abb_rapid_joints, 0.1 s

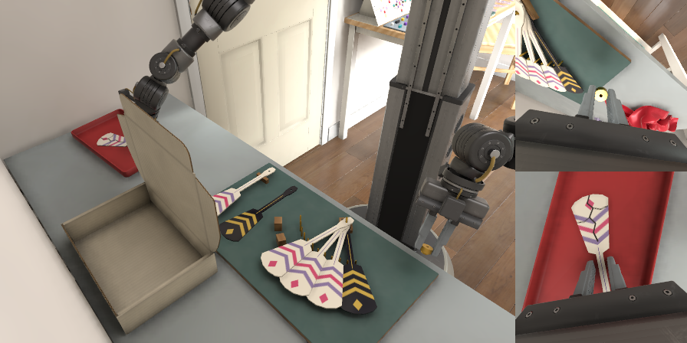R joints 26 36 -24 33 -15 -41 -89, 500 -666 21, 18 -47 -87, -93 -36 0, 23. L joints -1 23 -28 106 -20 -67 68, 443 213 101, 46 -6 -88, -18 97 -16, 20. Torso joints 931. Base. Camera 1000 286 705, -57 -51 -64, -63 77 -5
T_ROB_R: MoveAbsJ [26.5,35.6,-23.6,32.9,-15.3,-41.2,-88.8], vmax, fine, tool0;
T_ROB_R: g_MoveTo 22.8;
T_ROB_L: MoveAbsJ [-0.8,23.4,-27.6,106.4,-20.4,-67.1,68.1], vmax, fine, tool0;
T_ROB_L: g_MoveTo 20.3;
Set_torso [930.6];
Set_base [0.0,0.0,0.0];

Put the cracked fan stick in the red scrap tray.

T_ROB_R: MoveAbsJ [25.4,36.5,-22.9,36.0,-16.4,-42.9,-87.9], vmax, fine, tool0;
T_ROB_L: MoveAbsJ [-0.9,23.4,-27.6,106.4,-20.3,-67.1,68.1], vmax, fine, tool0;
T_ROB_L: g_MoveTo 0.3;
